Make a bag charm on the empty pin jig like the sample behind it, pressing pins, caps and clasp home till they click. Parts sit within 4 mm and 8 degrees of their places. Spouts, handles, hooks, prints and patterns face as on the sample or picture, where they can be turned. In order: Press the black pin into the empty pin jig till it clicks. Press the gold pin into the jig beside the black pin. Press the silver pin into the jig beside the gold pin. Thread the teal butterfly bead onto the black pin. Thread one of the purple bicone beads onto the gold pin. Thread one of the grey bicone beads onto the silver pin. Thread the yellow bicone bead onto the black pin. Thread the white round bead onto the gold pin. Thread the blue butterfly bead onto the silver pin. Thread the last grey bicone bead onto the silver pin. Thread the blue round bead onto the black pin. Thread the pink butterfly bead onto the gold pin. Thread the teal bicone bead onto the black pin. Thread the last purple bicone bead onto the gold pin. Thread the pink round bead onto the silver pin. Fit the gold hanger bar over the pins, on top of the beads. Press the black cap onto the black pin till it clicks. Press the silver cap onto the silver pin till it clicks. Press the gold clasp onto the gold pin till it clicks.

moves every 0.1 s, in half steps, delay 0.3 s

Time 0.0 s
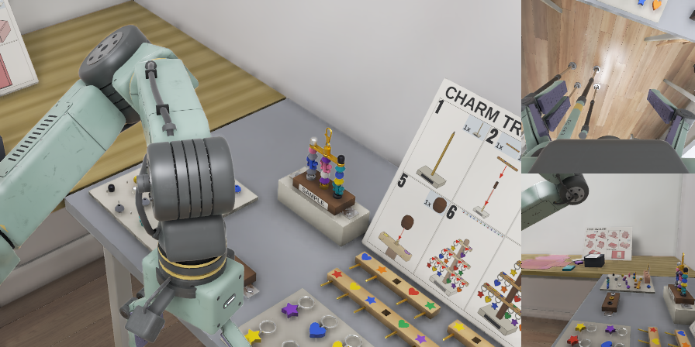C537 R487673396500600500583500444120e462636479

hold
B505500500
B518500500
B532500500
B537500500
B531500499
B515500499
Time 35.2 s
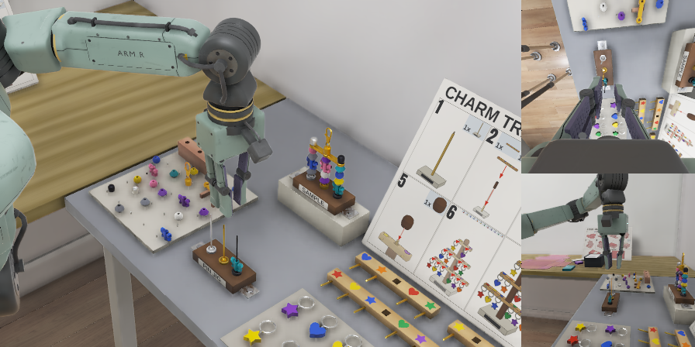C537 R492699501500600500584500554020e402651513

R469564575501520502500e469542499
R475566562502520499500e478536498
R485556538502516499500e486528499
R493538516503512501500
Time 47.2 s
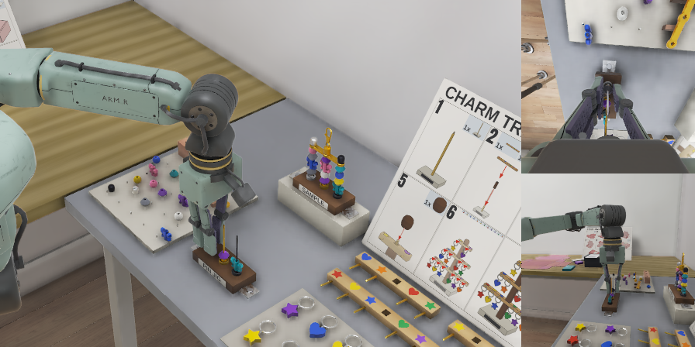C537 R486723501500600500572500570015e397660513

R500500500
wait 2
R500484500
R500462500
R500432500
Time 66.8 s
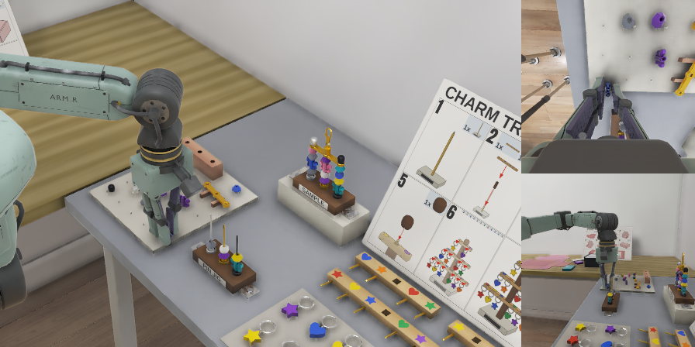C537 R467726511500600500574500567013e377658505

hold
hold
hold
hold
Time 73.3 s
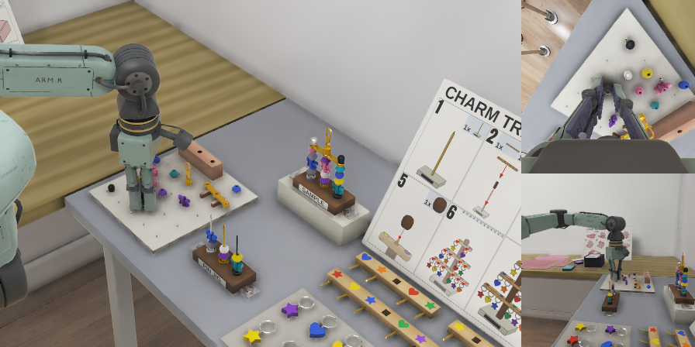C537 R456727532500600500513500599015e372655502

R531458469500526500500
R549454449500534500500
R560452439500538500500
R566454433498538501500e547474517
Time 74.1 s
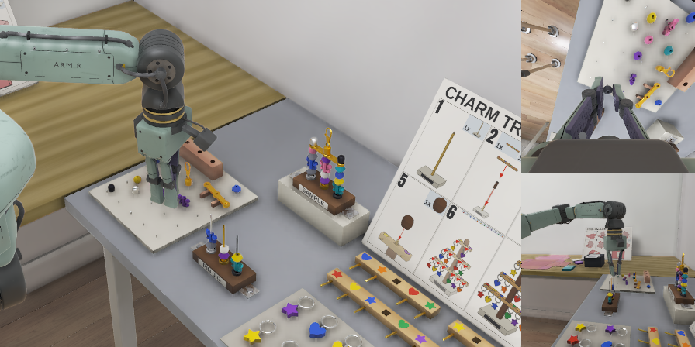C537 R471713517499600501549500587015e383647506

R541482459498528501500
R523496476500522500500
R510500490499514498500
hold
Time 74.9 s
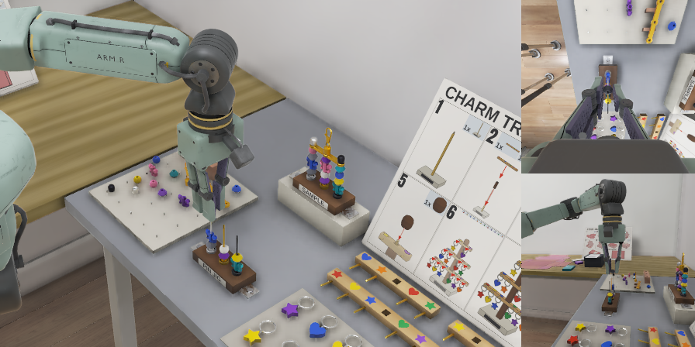C537 R486704501500600500577500564015e396644510

R500514500500516500500
R500522500500520500500
R500530500500520500500
R500534500500520500500
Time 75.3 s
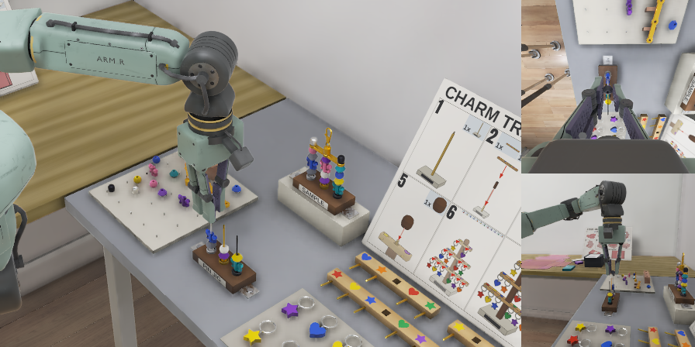C537 R486706501500600500579500561015e396646510

R500532500500518500500
R500524500500512500500
R500512500500504500510
R500504500500500500506
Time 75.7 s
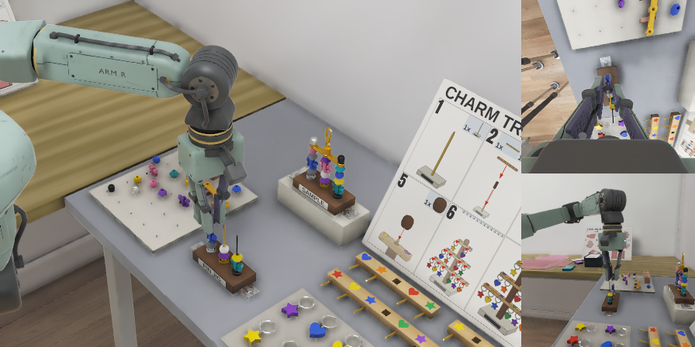C537 R486713501500600500587500548015e397651512

hold
hold
hold
hold
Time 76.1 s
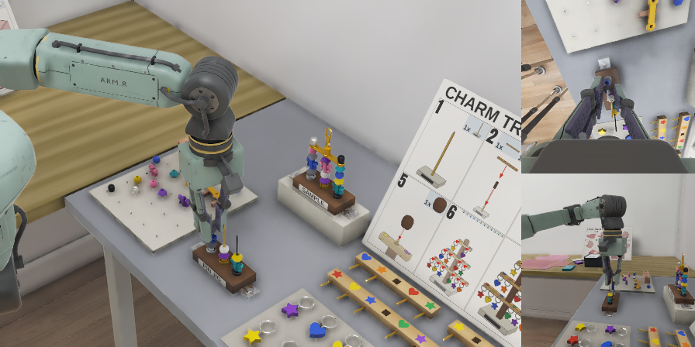C537 R486715501500600500589500545021e397652512

R500484500
R497466504e496478493
R493446516500496500500
R487438530500490500500
R477460552500486500500
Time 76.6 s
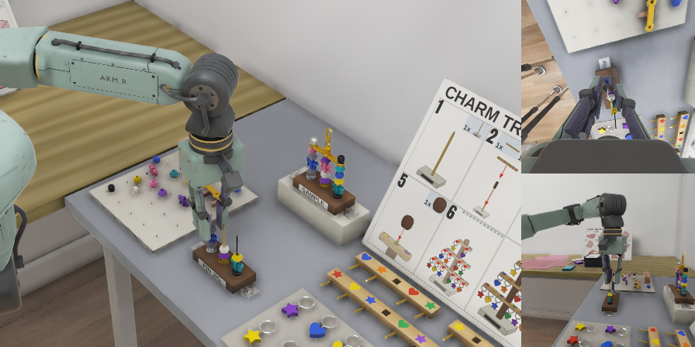C537 R486711502500600500589500546021e396649511

R466490574500484500500
R460514587500482500500e466512492
R460524592500480500500e468512493
R459528590500480500500
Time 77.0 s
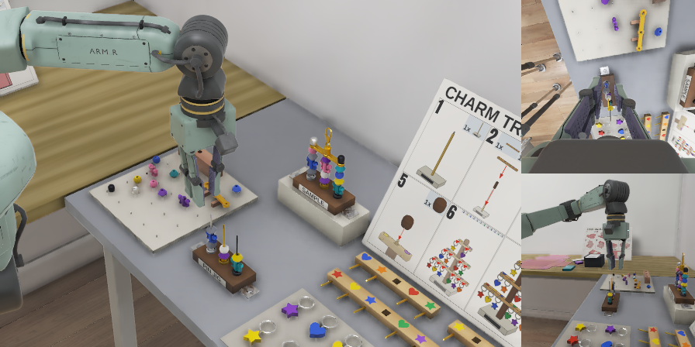C537 R481703512500600500584500554021e391647509

R457530591503482501500
R457530591503482501500
R459530590503480501500e490514499
R461530589503480501500e499514503
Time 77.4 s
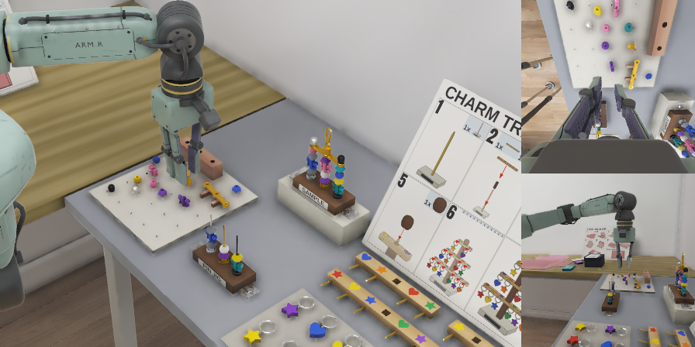C537 R472709533500600499576500565021e385651508

R461530589502482499500e500518504
R465534584502482499500
R470536572503482501500
R480532546501484502500
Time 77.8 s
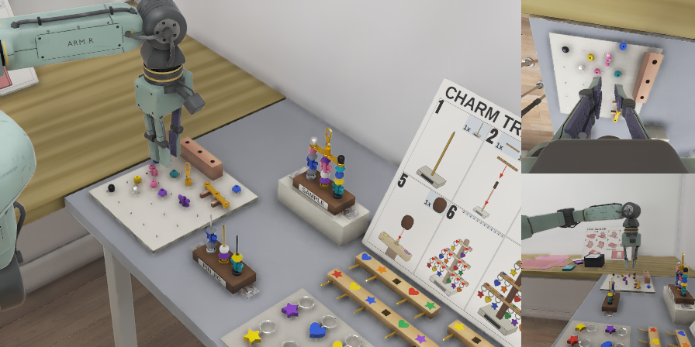C537 R463715552500600499565500576021e384656508

R489526522501488502500
R498514508
hold
R502500499502500499500
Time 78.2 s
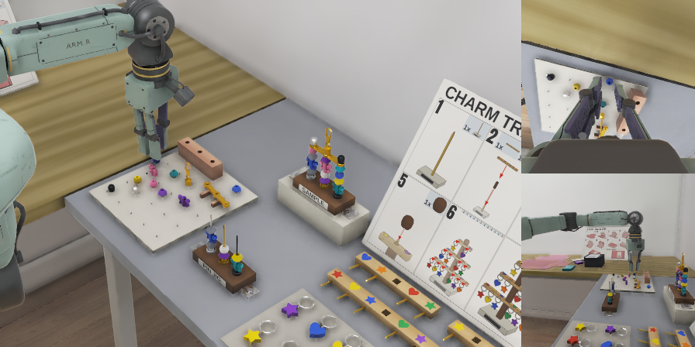C537 R458722563500600499556501583021e385660510

hold
R500502500
R501514502
R501526502
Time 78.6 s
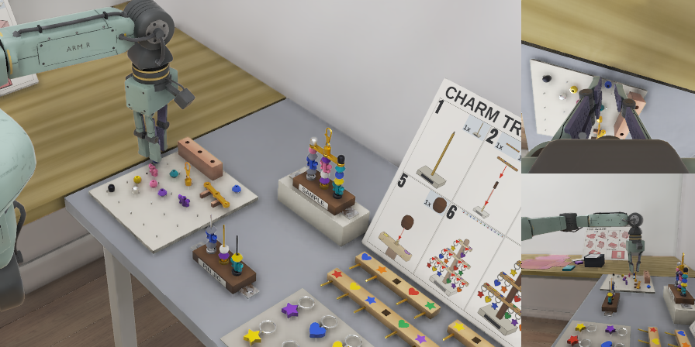C537 R458723563500600500555500583021e385660510

R500524500
R500514500
hold
hold
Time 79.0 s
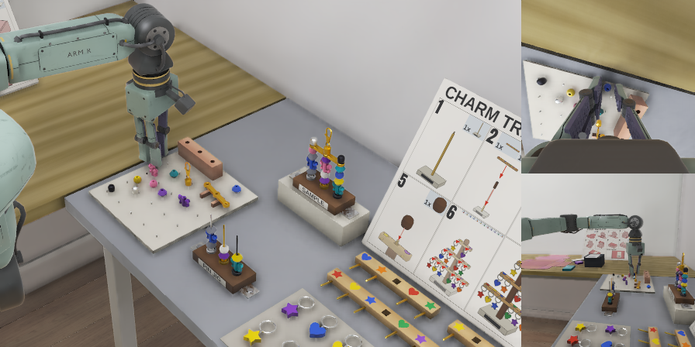C537 R458727563500600500555500583021e385663510

R500500500500500500488
hold
hold
hold
hold
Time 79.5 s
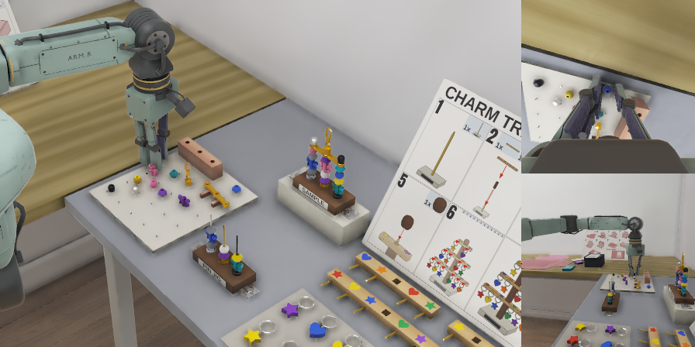C537 R458727563500600500555500583019e385663510

hold
R500498500500500500496
R500484500e502486499
R501466497e501476497
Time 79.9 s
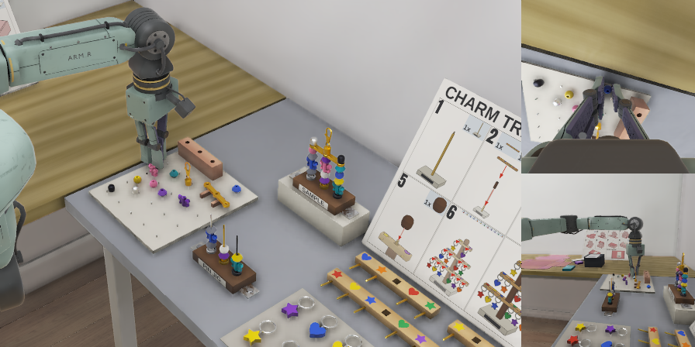C537 R458727563500600500555500583012e385663510

R507440484500502500500e499464494
R515426469500504500500
R529434445500506500500
R538456426498508501500
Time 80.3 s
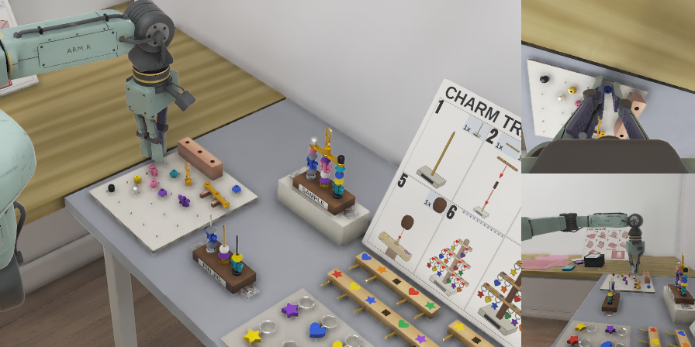C537 R459720562500600500556500583012e385658509

R546476414498510501500e505478497
R547486409497510499500e508478498
R547490409497508499500
R547490409497508499500
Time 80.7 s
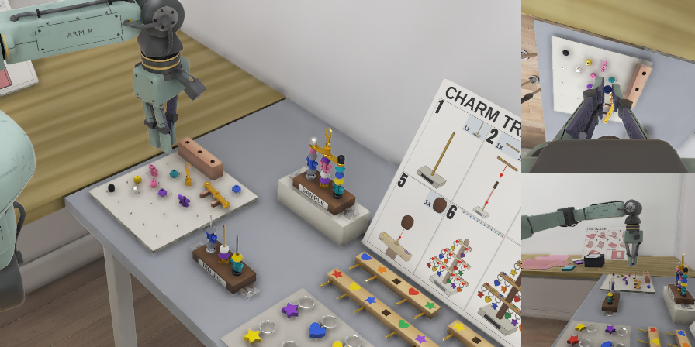C537 R466709547500600501561499579012e385652508

R549490408500510500500
R548490411500510500500e529486507
R547490409497508499500e533482506
R547490409497508499500e539484508
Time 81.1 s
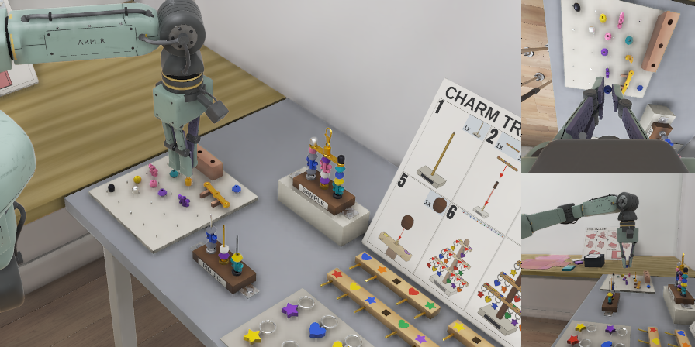C537 R477707527500600501566499575012e388649508

R547490409497510499500e546486508
R547490409498510501500e549486509
R544492415500508500500e552486507
R541496422499508498500e551488506
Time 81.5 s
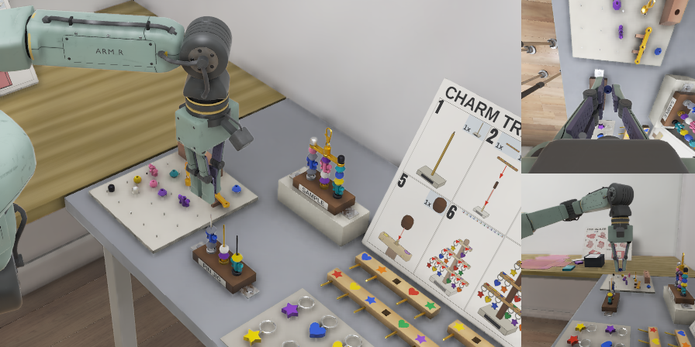C537 R487705507500600500571500570012e397645510

R529502445499508498500
R516508471
R508506489497502499500
R503502496
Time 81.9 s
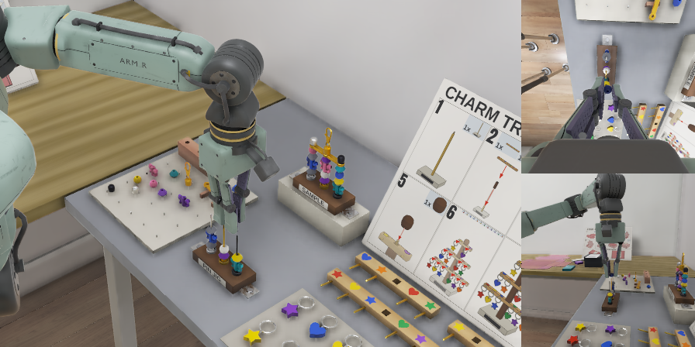C537 R496704491500600501575500566012e408642511

R500500500
hold
hold
R501504502
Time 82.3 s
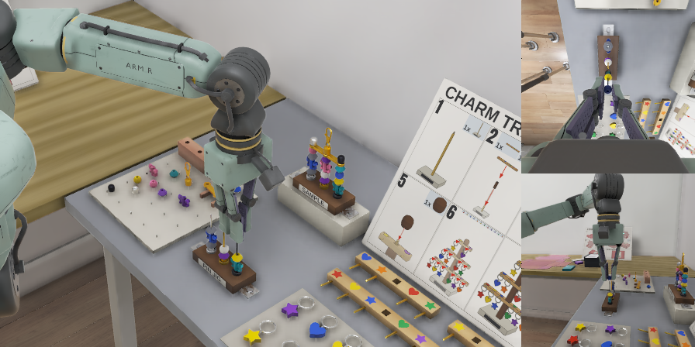C537 R496704489500600500576500565012e409643512

R501506502
R500510500
R500514500
R500522500
R500530500
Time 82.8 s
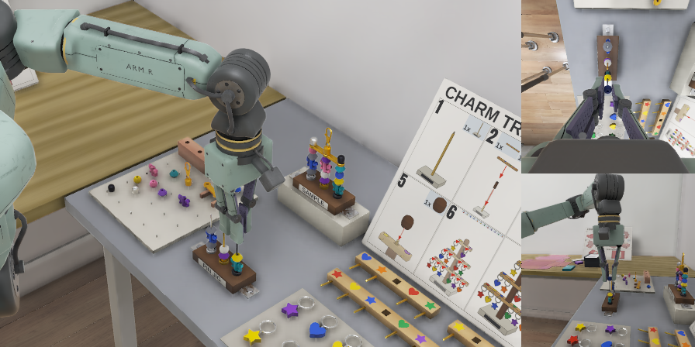C537 R497706489500600500576500565012e409643512

R500534500
R500532500
R500522500
R500512500503500501510
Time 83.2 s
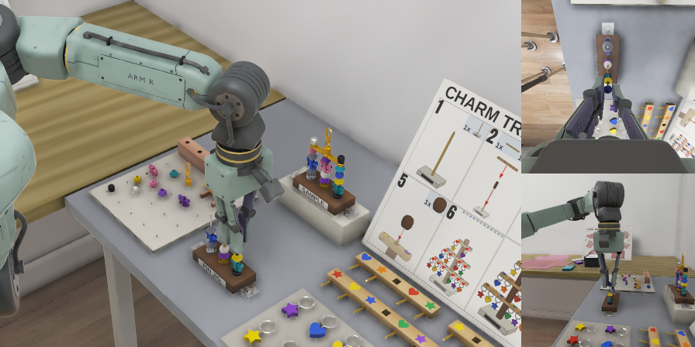C537 R497712489500600500576500565012e409646513

R500504500500500500506
R500500500500500500500
hold
hold
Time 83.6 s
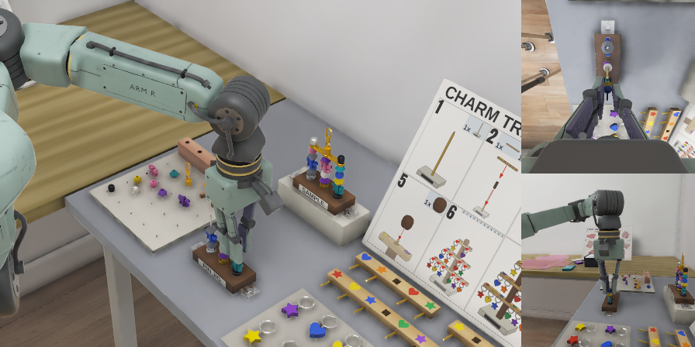C537 R497715489500600500576500565018e410648513

hold
R500482500e498488497
R497462504e493478492
R489444518500502500500e481476490
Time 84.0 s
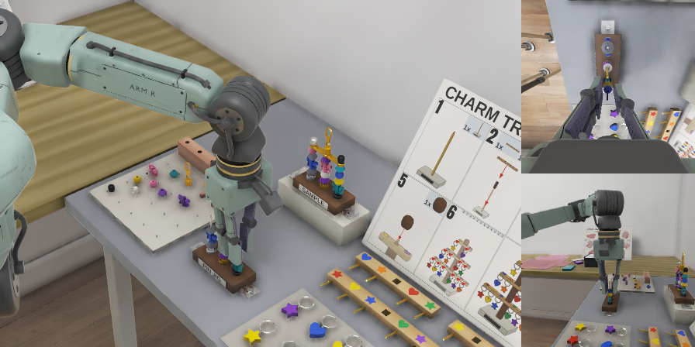C537 R497715489500600500576500565018e410648513

R480440534500504500495e469480490
R466464558500504500500e454496492
R452496578500506500500e441516492
R446518588500506500500e439528493
